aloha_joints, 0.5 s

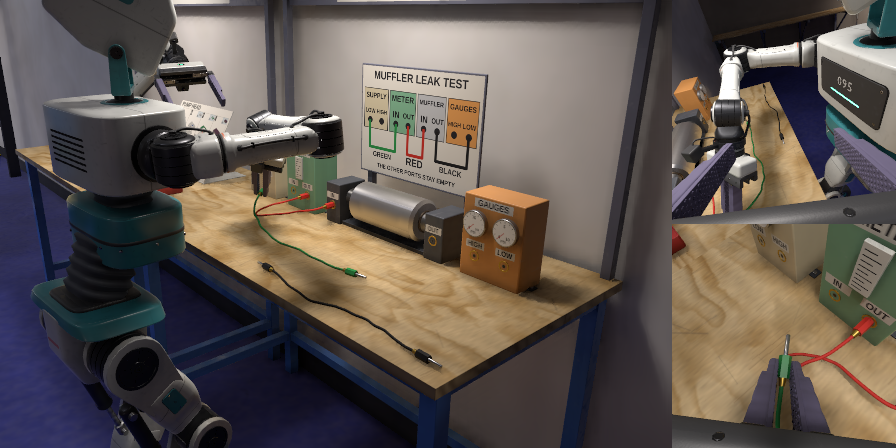R joints 95 24 -95 106 -104 56 54, 482 62 95, 31 46 -83, 60 -78 -20, 16. L joints 71 56 -32 107 -38 89 -41, 332 128 352, -24 -86 -45, -96 28 -3, 128. Torso joints 334. Base. Camera -543 -1283 585, 66 67 -33, 71 -70 0
[1.239, 0.982, -0.559, 1.868, -0.667, 1.551, -0.715, 1.00, 1.655, 0.419, -1.658, 1.856, -1.812, 0.985, 0.935, 0.12, 0.334, 0.000, 0.000, 0.000]

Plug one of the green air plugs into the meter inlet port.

[1.237, 0.983, -0.559, 1.868, -0.667, 1.550, -0.715, 1.00, 1.625, 0.216, -1.653, 1.625, -1.941, 1.060, 1.329, 0.00, 0.334, 0.000, 0.000, 0.000]
